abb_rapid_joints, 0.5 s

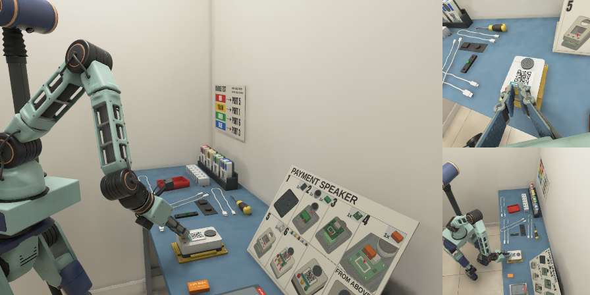R joints -13 42 -27 118 -92 -59 -149, 515 111 895, 25 65 -72, 93 -36 0, 11. Torso joints 369. Base. Camera 898 -671 1348, -30 93 -22, 95 31 0
MoveAbsJ [-13.1,42.0,-26.9,118.3,-92.4,-59.5,-148.8], vmax, fine, tool0;
g_MoveTo 11.0;
Set_torso [368.6];
Set_base [0.0,0.0,0.0];

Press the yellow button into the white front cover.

MoveAbsJ [-12.9,42.3,-26.7,118.1,-92.3,-59.4,-148.9], vmax, fine, tool0;
g_MoveTo 0.0;
